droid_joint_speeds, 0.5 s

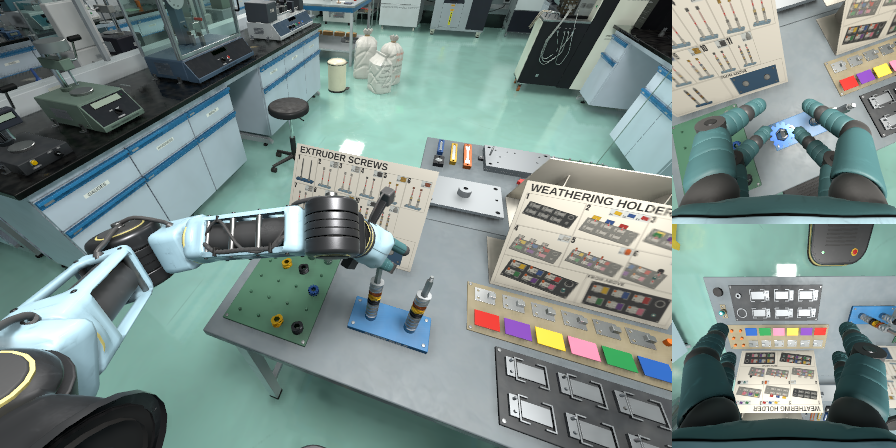R joints 17 112 2 108 -63 101 107, 360 -428 432, 0 0 -100, 0 100 0, 112, tips 19 -66 131, 19 66 131, -19 66 131, -19 -66 131. L joints 57 39 -65 129 38 -85 145, 475 50 274, 60 -24 -77, -37 -93 0, 36, tips 19 26 131, 19 -26 131, -19 -22 134, -19 18 133. Torso joints 774. Base. Head 19 46. Camera 130 24 687, 66 23 -72, 32 -95 0

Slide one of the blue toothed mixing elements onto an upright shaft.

[0.00, 0.00, 0.00, 0.00, 0.00, 0.00, 0.00, 0.00, 0.000, 0.000, 0.000, 0.000, 0.000, 0.000, 0.000, 0.000, 0.000, 0.000, 0.000, 0.000, 0.00, -0.05, -0.01, -0.02, -0.02, -0.02, 0.01, 0.67, 0.000, 0.000, 0.000, 0.000, 0.000, 0.000, 0.000, 0.000, 0.000, 0.000, 0.000, 0.000, 0.000, 0.000, 0.000, 0.000, 0.00, 0.00]
